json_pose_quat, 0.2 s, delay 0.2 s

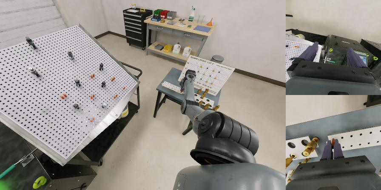R 173 -830 862, 0 0 -100, 100 -7 0, 10. L 383 261 1338, 0 0 -100, 0 100 0, 94. Base. Head -60 52. Camera 198 -64 1611, 31 -53 -79, -86 -51 0
{"right": {"position": [0.173, -0.830, 0.862], "rotation": [0.000, 0.730, 0.683, 0.001], "gripper": 0.010}, "left": {"position": [0.383, 0.261, 1.338], "rotation": [0.000, 0.000, -1.000, 0.000], "gripper": 0.094}, "base": [0.000, 0.000, 0.000], "head": [-1.040, 0.912]}

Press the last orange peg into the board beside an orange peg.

{"right": {"position": [0.204, -0.819, 0.879], "rotation": [0.019, 0.728, 0.685, 0.016], "gripper": 0.000}, "head": [-1.038, 0.912]}
